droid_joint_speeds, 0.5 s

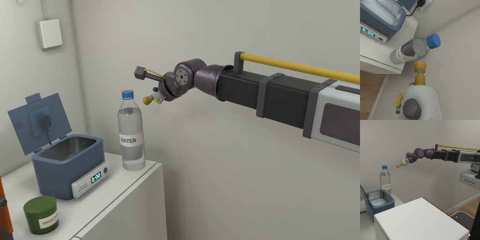R joints -74 95 85 85 0 -35 115, 271 784 231, 24 83 -50, 53 32 78, 40. Torso joints 570. Camera -569 267 529, 84 42 -34, 43 -90 -4

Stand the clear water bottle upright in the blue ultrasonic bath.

[0.00, -0.01, 0.008, 0.008, 0.00, 0.01, 0.00, 0.00, 0.000]
